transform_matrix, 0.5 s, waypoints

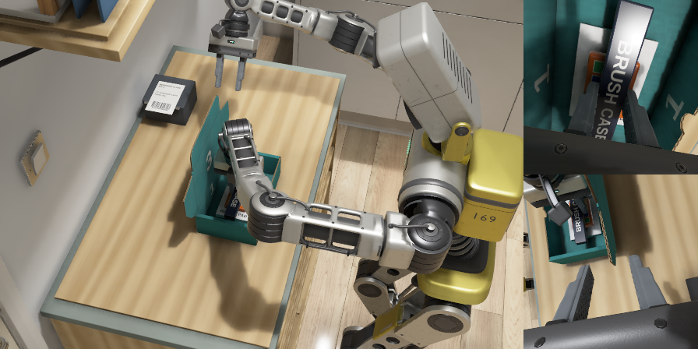R 568 -180 234, -2 57 -82, 100 1 -2, 40. L 489 2 61, 0 0 -100, -100 1 0, 27. Base. Camera 147 1031 1452, 17 -61 -78, -96 -27 0
right matrix: 0.001 1.000 -0.020 0.568 0.821 0.011 0.571 -0.180 0.571 -0.017 -0.820 0.234; gripper: 0.040
left matrix: -0.007 -1.000 -0.001 0.489 -1.000 0.007 -0.001 0.002 0.001 0.001 -1.000 0.061; gripper: 0.027
base: 0.000 0.000 0.000

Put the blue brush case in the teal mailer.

right matrix: 0.002 1.000 -0.021 0.568 0.820 0.011 0.572 -0.180 0.572 -0.018 -0.820 0.234
left matrix: -0.003 -1.000 0.000 0.490 -1.000 0.003 0.000 0.003 0.000 0.000 -1.000 0.053; gripper: 0.043
